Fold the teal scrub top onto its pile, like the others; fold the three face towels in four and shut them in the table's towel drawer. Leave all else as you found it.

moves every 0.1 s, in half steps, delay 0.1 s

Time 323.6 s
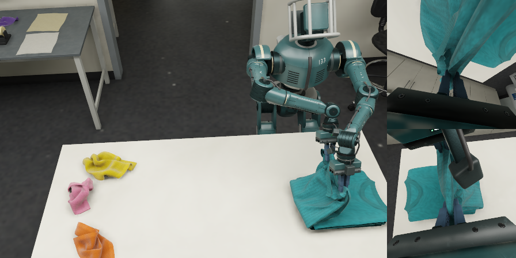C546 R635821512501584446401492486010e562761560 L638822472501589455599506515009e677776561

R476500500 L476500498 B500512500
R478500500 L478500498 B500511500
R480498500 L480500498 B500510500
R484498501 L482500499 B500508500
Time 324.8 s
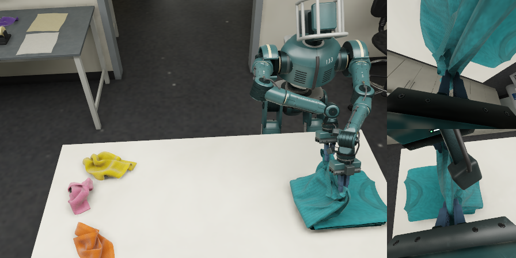C546 R635821512501584446401492486010e563761562 L638822472501589455599506515009e673777563

hold
hold
R500500500500500500500 L500500500500500500500
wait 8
R504502500 L504502500
R510504503 L510506501
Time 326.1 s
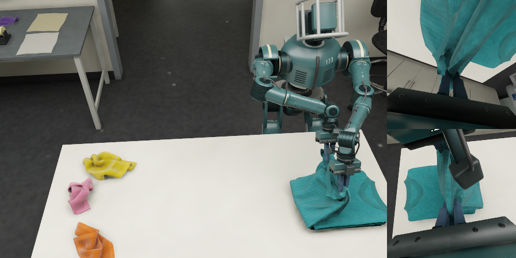C546 R635821512501584446401492485010e563761562 L638822473501589455599506515009e673777563

R516508503 L516510499
R518510501 L518512499
R520514502 L520514500
R524514504 L524516500
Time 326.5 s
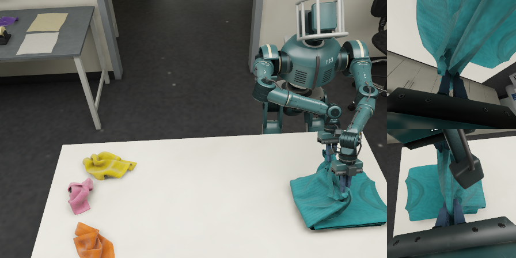C546 R638823512501584446401492486010e565762561 L641824473501589455599506515009e678778562

R528518504 L528518502
R530520504502502500500 L530520502
R530520502 L530520500
R532518503 L532520501502502500500
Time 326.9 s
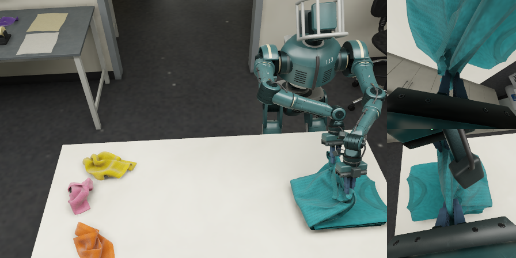C546 R643827513501584446401492486010e571765560 L646828473501589455599506515009e686779561

R532520505500500498500 L532520503
R532520504 L530522502
R530522504502500500500 L530522500
R528522502 L530522500500500498500
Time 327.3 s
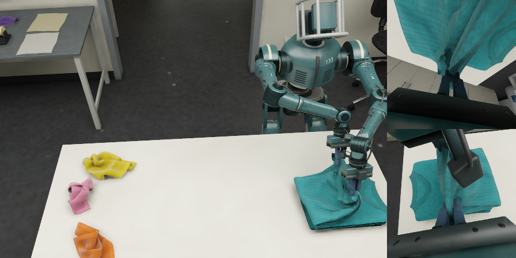C546 R650831513501585447401493486010e577768559 L653832474501590456599506515009e693782561

R528524502 L528524500502500498500
R528526502 L528528502
R526526504502502498500 L526528502
R526526504 L528526502502500500500
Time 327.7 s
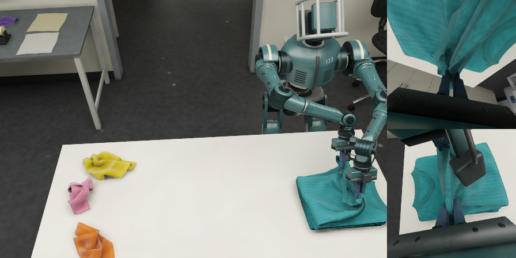C546 R656836514501585448401492485010e584771558 L658837474501590457599506515009e698784561

R528526504502500500500 L526526500
R526526502502500500500 L526528500502502500500
R526524502 L528528500
R526526504502500498500 L526526502
